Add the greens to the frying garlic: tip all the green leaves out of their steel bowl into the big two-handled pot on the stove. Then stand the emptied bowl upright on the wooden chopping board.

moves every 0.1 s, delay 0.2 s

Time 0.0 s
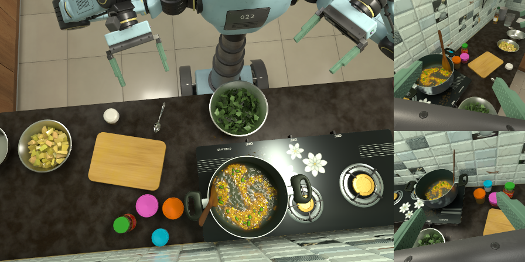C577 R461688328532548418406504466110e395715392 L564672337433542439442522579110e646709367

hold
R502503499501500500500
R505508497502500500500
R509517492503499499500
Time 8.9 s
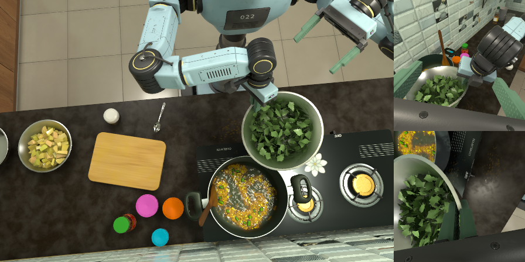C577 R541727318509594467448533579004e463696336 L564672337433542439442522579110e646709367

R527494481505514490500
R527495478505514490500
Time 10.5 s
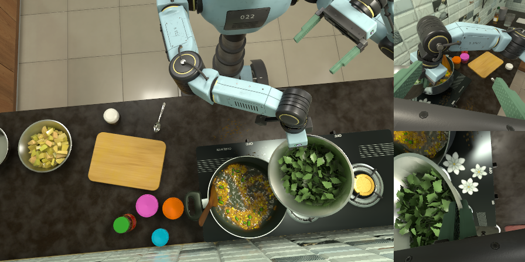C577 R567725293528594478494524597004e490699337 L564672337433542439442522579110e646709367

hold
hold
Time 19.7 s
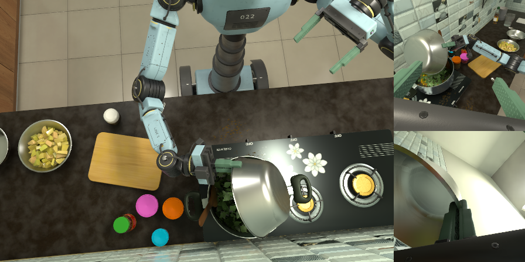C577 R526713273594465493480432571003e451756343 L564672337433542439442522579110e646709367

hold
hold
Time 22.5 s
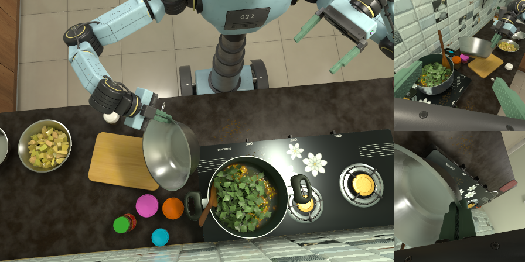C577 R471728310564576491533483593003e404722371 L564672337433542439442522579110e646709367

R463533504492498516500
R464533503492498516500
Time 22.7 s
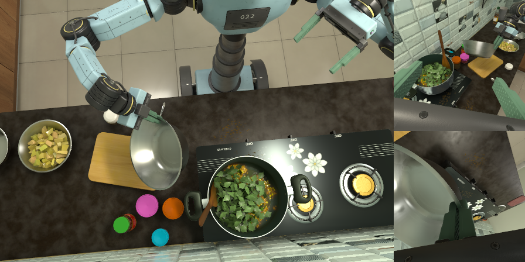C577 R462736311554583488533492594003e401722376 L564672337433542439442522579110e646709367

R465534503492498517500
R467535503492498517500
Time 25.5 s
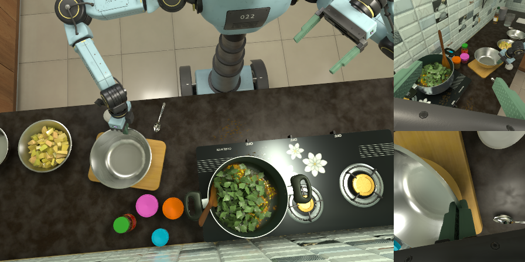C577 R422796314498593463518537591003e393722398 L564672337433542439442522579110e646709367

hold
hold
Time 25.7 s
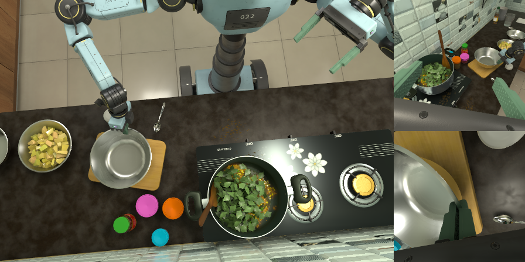C577 R422796314498593463518537591003e393722398 L564672337433542439442522579110e646709367

hold
hold
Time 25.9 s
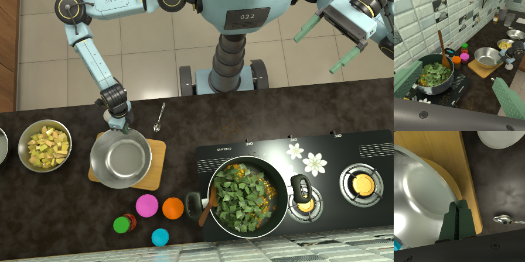C577 R422796314499593463518537591003e393722398 L564672337433542439442522579110e646709367

hold
hold
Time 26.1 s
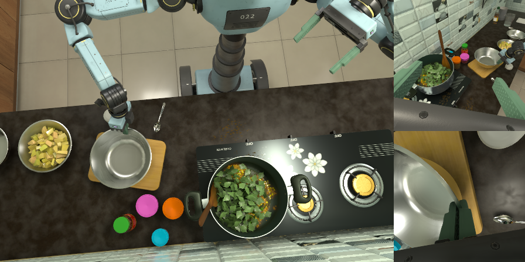C577 R422796314499593463518537591003e393722398 L564672337433542439442522579110e646709367

hold
hold
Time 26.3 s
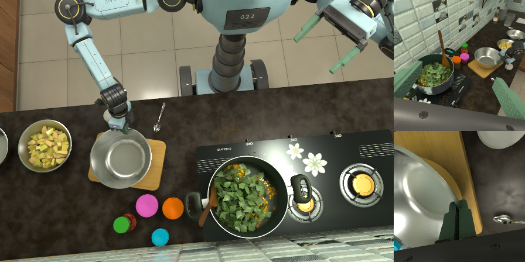C577 R422796314499593463518537591003e393722398 L564672337433542439442522579110e646709367

hold
hold
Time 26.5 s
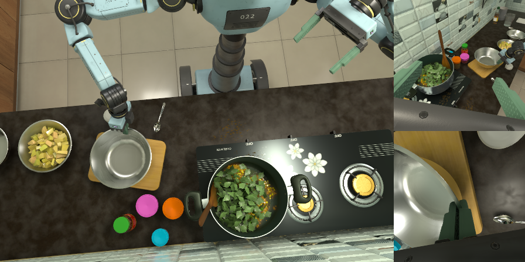C577 R422796314499593463518537591003e393722398 L564672337433542439442522579110e646709367

hold
hold
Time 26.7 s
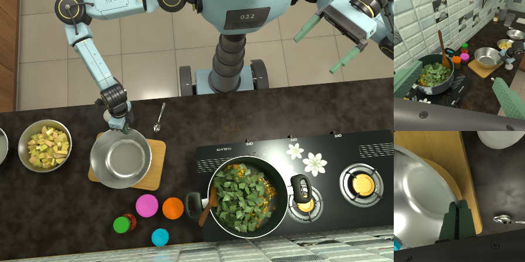C577 R422796314499593463518537591003e393722398 L564672337433542439442522579110e646709367

R500500500
R500502500
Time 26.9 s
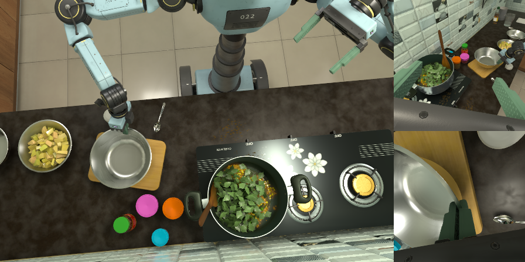C577 R422796314498593463518537591003e393722398 L564672337433542439442522579110e646709367

R500504500
R500505500
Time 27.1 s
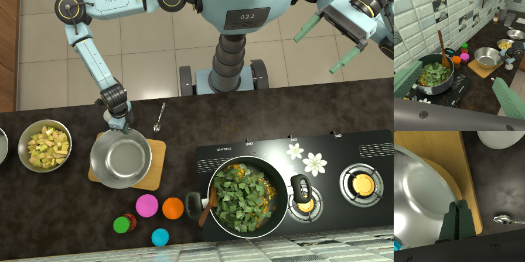C577 R422796314499593463518537591003e393722398 L564672337433542439442522579110e646709367

R500505500
R500504500
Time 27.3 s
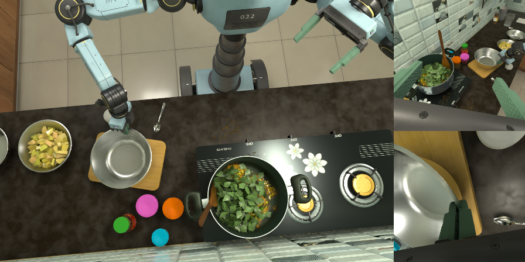C577 R422798314499593463518537591003e393722398 L564672337433542439442522579110e646709367

R500504500
R500505500
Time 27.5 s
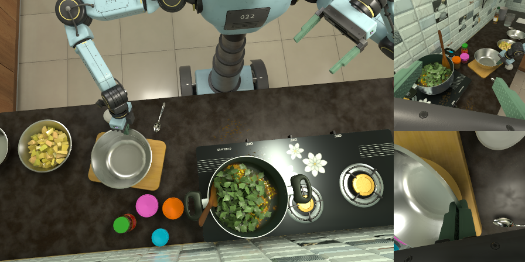C577 R422799314498593463518537591003e393722398 L564672337433542439442522579110e646709367

R500499500500500500500
hold
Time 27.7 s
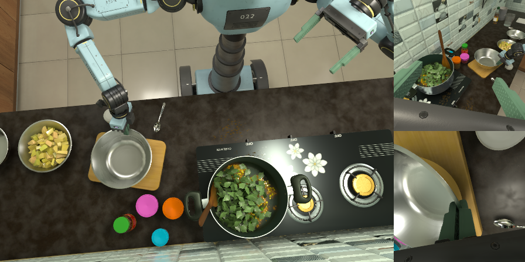C577 R422800314498592462517538591003e393723398 L564672337433542439442522579110e646709367

hold
hold
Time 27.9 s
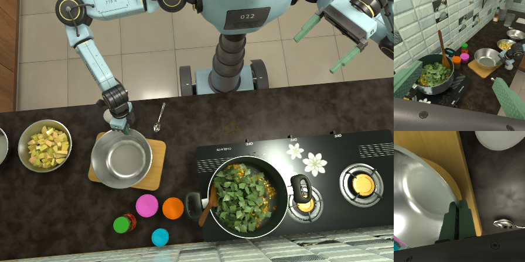C577 R422799314498593462518537591003e393723398 L564672337433542439442522579110e646709367

hold
hold
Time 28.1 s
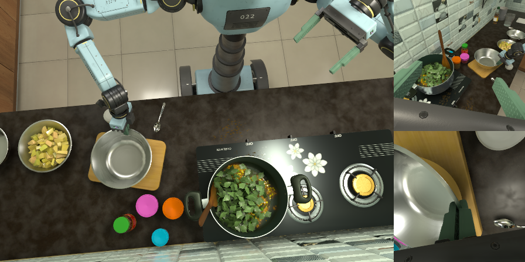C577 R422799314498593462518537591003e393723398 L564672337433542439442522579110e646709367

hold
hold
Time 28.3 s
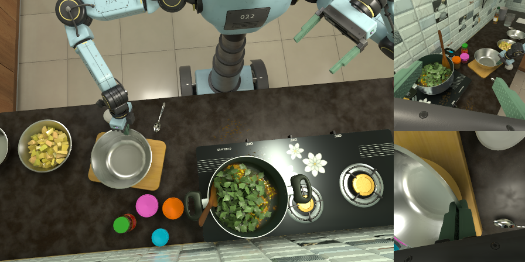C577 R422799314498593462518537591003e393723398 L564672337433542439442522579110e646709367

R500499500500500500533
R500500500501499500500
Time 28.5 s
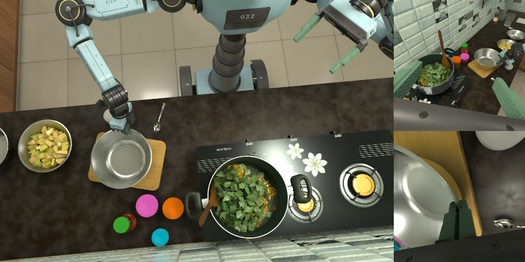C577 R422799314498593462518537591003e393723398 L564672337433542439442522579110e646709367

hold
hold
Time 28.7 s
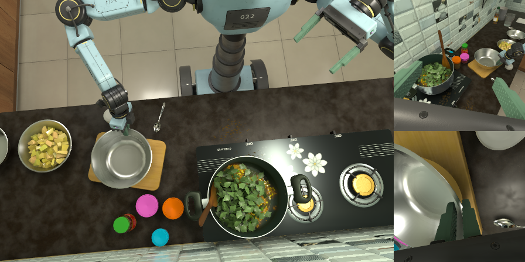C577 R422799314498593463517537591018e393723398 L564672337433542439442522579110e646709367

hold
R501496502
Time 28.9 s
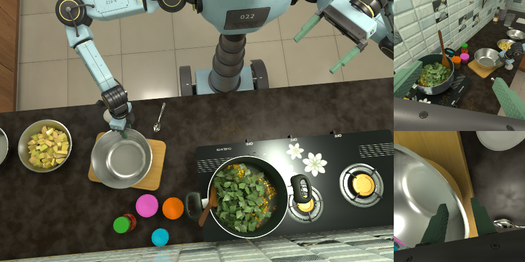C577 R422799313498593463517537592036e394723398 L564672337433542439442522579110e646709367

R501491504
R500482508
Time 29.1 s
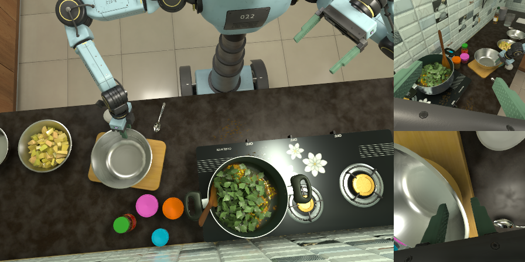C577 R422799314498593463517537592036e394723398 L564672337433542439442522579110e646709367

R500472512
R502465515
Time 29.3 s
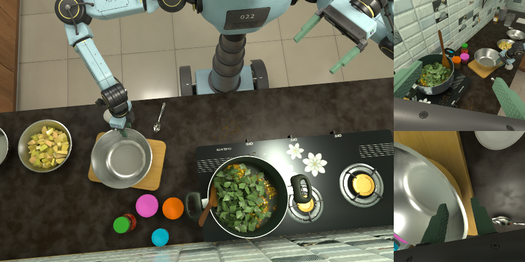C577 R422796315498593463517537592036e393722399 L564672337433542439442522579110e646709367

R503463519
R505465522
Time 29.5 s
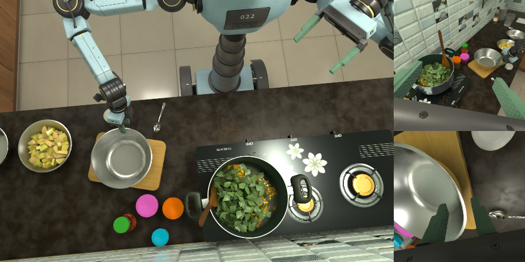C577 R423789318498593463517537591036e393719402 L564672337433542439442522579110e646709367

R508470524
R508478520
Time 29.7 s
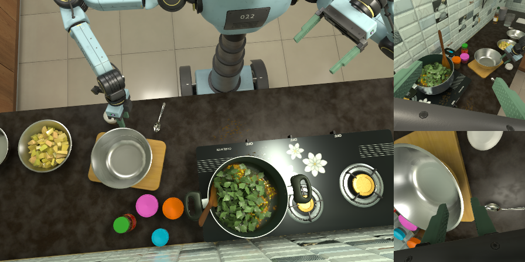C577 R423781322498593463517537591036e392715407 L564672337433542439442522579110e646709367

R506487515
R504494508
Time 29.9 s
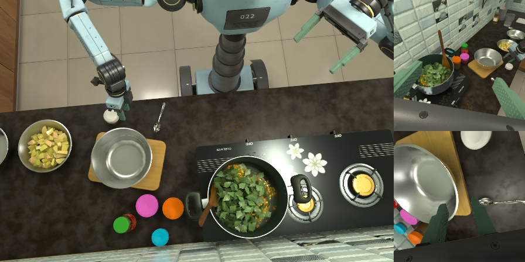C577 R425775327498593463517537591036e392711412 L564672337433542439442522579110e646709367

R501498503
hold
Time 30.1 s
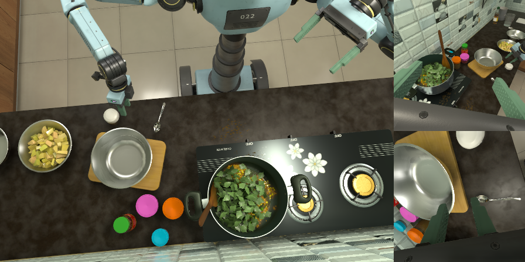C577 R426773330498593463517537591036e393709415 L564672337433542439442522579110e646709367

R500500500
hold
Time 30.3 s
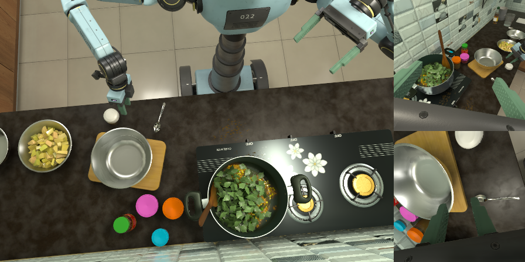C577 R427772331498593463517537591036e393709416 L564672337433542439442522579110e646709367

hold
hold
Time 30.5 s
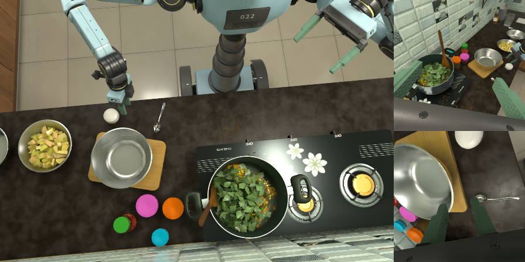C577 R427772331498593463517537591036e393709416 L564672337433542439442522579110e646709367

hold
hold
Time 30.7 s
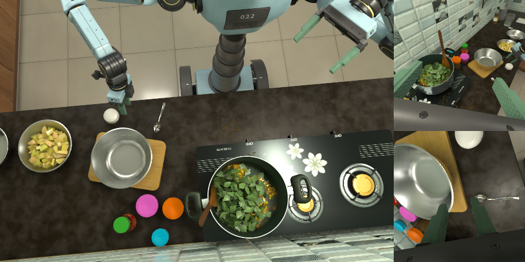C577 R427772331499593463517537591036e393709416 L564672337433542439442522579110e646709367

hold
hold
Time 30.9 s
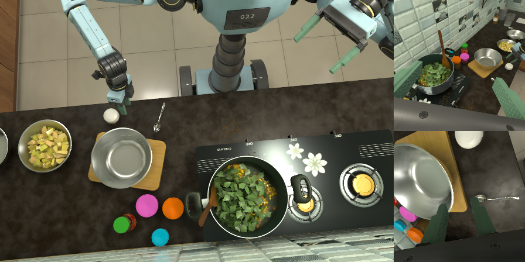C577 R427772331499593463517537591036e393709416 L564672337433542439442522579110e646709367

hold
hold
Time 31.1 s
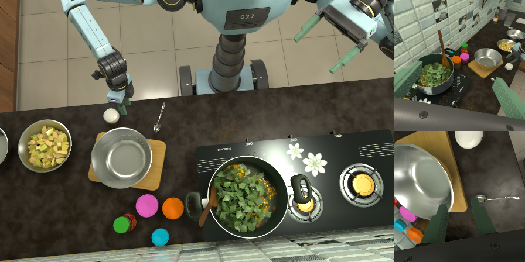C577 R427772331499593463517537591036e393709416 L564672337433542439442522579110e646709367

hold
hold
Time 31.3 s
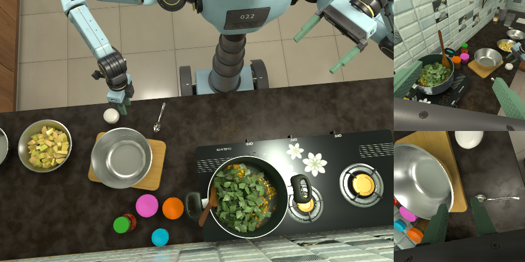C577 R427772331499593463517537591036e393709416 L564672337433542439442522579110e646709367

hold
hold
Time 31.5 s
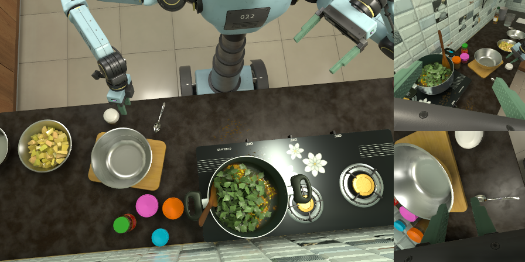C577 R427772331499593463517537591036e393709416 L564672337433542439442522579110e646709367

hold
hold
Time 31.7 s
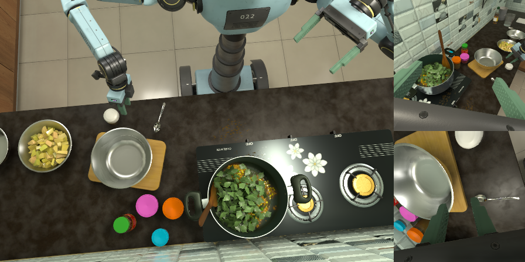C577 R427772331499593463517537591036e393709416 L564672337433542439442522579110e646709367

hold
hold
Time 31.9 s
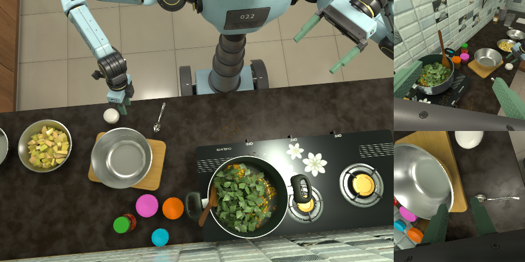C577 R427772331499593463517537591036e393709416 L564672337433542439442522579110e646709367

hold
hold
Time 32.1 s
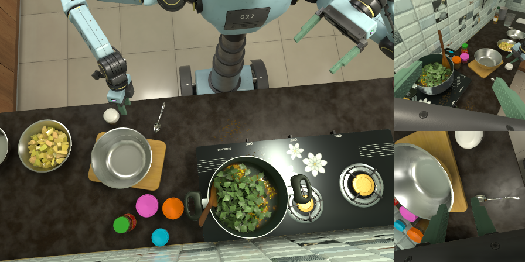C577 R427772331499593463517537591036e393709416 L564672337433542439442522579110e646709367

hold
hold
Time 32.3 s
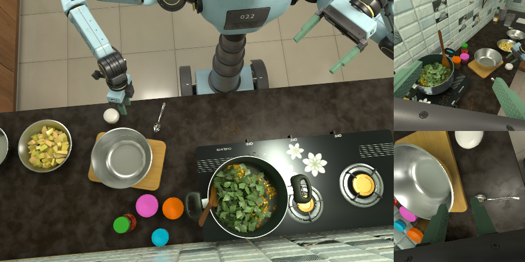C577 R427772331499593463517537591036e393709416 L564672337433542439442522579110e646709367

hold
hold
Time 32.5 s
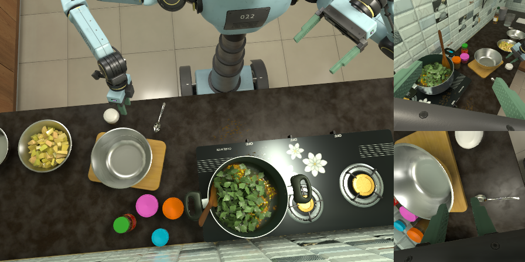C577 R427772331499593463517537591036e393709416 L564672337433542439442522579110e646709367

hold
hold
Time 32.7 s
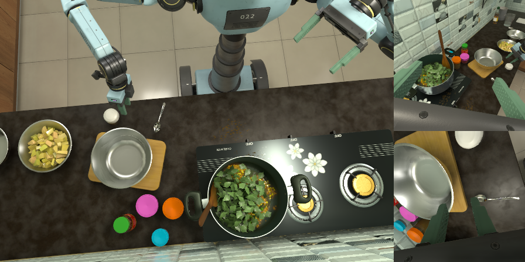C577 R427772331499593463517537591036e393709416 L564672337433542439442522579110e646709367

hold
hold
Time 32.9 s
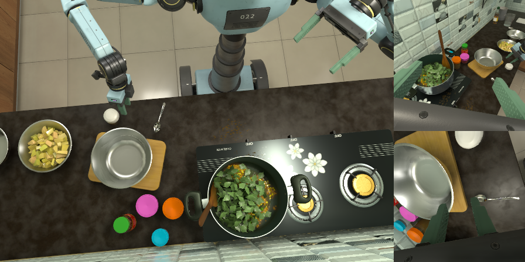C577 R427772331499593463517537591036e393709416 L564672337433542439442522579110e646709367

hold
hold
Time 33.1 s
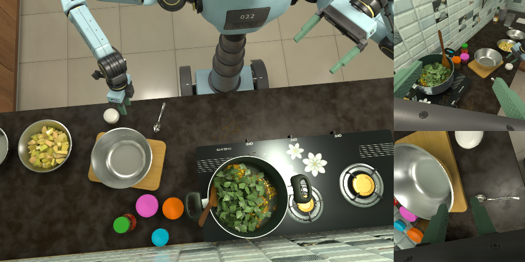C577 R427772331499593463517537591036e393709416 L564672337433542439442522579110e646709367

hold
hold
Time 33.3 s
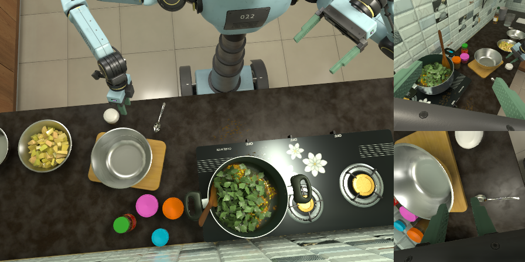C577 R427772331499593463517537591036e393709416 L564672337433542439442522579110e646709367

hold
hold
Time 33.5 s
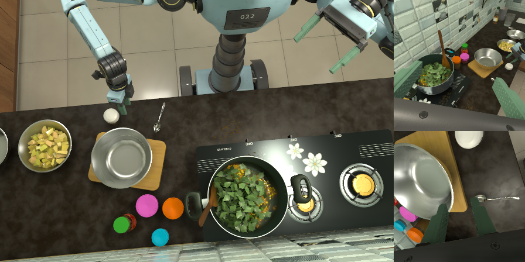C577 R427772331499593463517537591036e393709416 L564672337433542439442522579110e646709367

hold
hold
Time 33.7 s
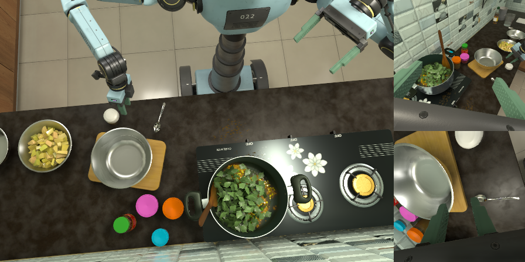C577 R427772331499593463517537591036e393709416 L564672337433542439442522579110e646709367

hold
hold
